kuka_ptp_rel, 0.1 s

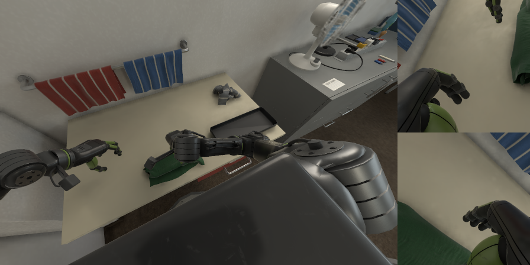R joints 30 23 -62 135 5 -110 64, 337 -47 842, -1 1 -100, 100 6 -1, 96, tips 15 -8 124, 21 102 125, 4 102 125, -12 103 122, -28 102 104. L joints 79 70 -96 127 70 -42 11, 391 191 871, 1 0 -100, -64 77 -1, 52, tips 15 -13 124, 23 -81 126, 7 -80 125, -10 -40 66, -21 -39 59. Torso joints 394. Base. Head -26 57. Camera 84 -29 1349, 48 -24 -84, -44 -90 0

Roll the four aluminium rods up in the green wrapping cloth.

R: PTP_REL {A1 -0.58, A2 -1.34, A3 -1.39, A4 -0.81, A5 -2.02, A6 -0.82, A7 1.17}
